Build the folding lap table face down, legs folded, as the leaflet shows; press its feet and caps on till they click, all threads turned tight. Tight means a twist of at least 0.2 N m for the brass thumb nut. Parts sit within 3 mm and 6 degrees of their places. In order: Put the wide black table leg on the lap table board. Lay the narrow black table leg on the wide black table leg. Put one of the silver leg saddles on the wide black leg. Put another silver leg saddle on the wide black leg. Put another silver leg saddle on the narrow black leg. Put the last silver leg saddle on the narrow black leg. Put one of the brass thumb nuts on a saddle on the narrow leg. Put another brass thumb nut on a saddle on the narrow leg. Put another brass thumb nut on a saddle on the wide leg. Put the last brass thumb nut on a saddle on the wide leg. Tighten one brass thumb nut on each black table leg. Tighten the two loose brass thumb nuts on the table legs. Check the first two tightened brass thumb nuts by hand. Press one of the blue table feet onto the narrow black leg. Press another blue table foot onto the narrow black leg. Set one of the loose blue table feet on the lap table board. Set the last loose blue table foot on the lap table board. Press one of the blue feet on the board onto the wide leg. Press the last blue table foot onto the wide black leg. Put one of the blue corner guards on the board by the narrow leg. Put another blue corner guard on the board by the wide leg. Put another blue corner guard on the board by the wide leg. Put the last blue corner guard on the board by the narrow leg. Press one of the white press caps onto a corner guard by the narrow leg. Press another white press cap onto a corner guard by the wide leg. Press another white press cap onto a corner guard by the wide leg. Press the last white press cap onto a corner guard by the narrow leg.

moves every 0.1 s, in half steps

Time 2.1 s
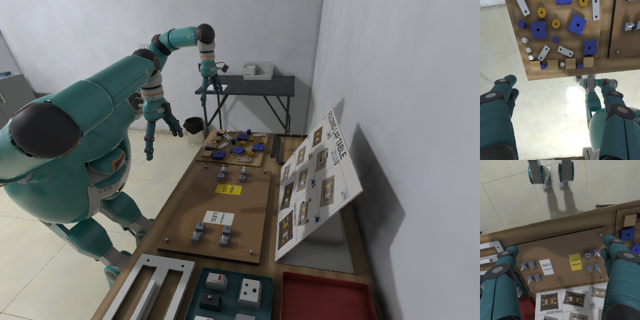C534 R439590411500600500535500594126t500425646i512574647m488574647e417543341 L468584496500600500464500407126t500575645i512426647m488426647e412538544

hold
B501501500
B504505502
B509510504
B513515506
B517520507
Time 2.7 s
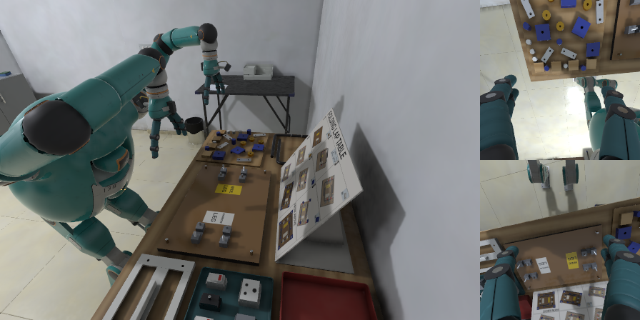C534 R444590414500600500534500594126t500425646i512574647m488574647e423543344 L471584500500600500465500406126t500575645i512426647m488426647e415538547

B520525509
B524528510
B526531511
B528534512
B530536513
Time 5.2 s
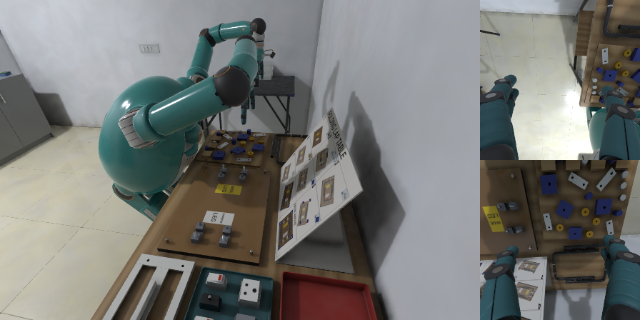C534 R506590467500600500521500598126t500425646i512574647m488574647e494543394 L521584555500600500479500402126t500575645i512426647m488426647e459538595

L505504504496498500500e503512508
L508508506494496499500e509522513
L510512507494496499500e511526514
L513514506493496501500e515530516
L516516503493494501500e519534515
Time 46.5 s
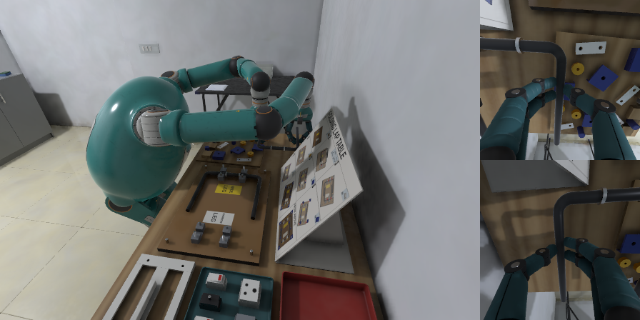C534 R554621464501600500402501520007t500488644i512513646m488513646e516572401 L514621469500600499402501521007t500512645i512488646m488488646e497563541

R401500519 L404500518
R407500517 L409500516e492486527
R426500512 L431498512
R452500509501500503500 L455498508
R476504504 L480502504
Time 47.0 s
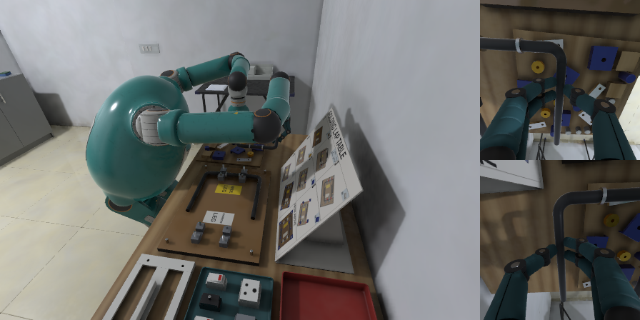C534 R535621468500600500402500520007t500488644i512512646m488512646e515572396 L495621473500600500402500521007t500512645i512488646m488488646e496560548

R493500501 L496500500
hold
hold
B499499498
B496495494
B492489488
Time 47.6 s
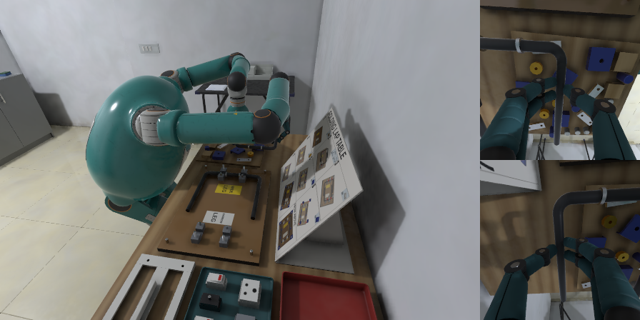C534 R535621466500600500402500521007t500488644i512512646m488512646e514572395 L494621472499600499402499521007t500512645i512488646m488488646e496560546

B487483481
B483477475
L501498498501500498500 B480473470
L501500498 B477470466
B475468463
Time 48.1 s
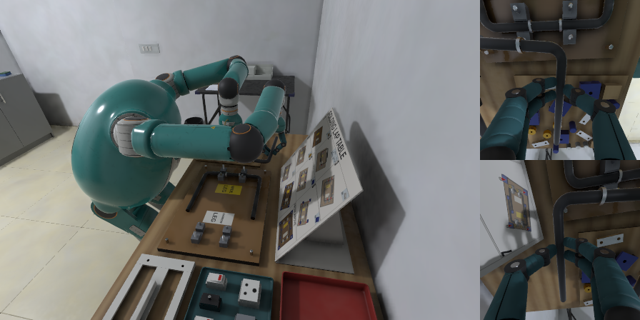C534 R526621440500600500405500531007t500488645i512512646m488512646e498572371 L487621449500600500405500530007t500512645i512488646m488488646e495560523

B473466461
B473465461
B473465461
B474467462
B476469464
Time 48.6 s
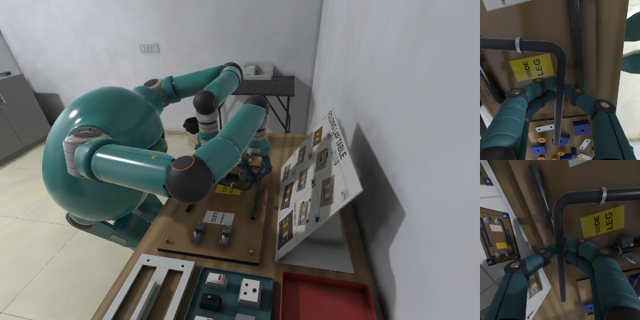C534 R508621402500600500410500544007t500488645i512512646m488512646e470572338 L470621417500600500410500544007t500512645i512488646m488488646e490560489

B478472468
B481476472
B485480477
B490485483
B494491490
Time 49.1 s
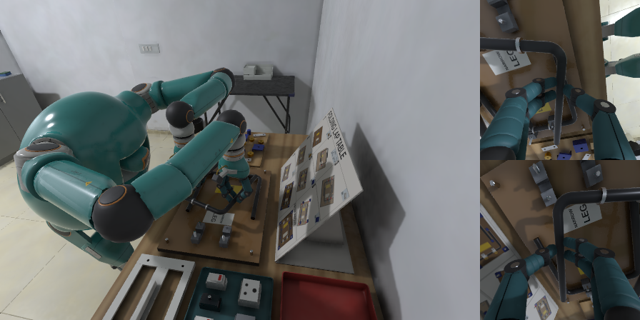C534 R493621378500600501415500553007t500488645i512512646m488512646e450572318 L457621397500600500415500553007t500512645i512488646m488488646e483560467

hold
hold
hold
hold
hold
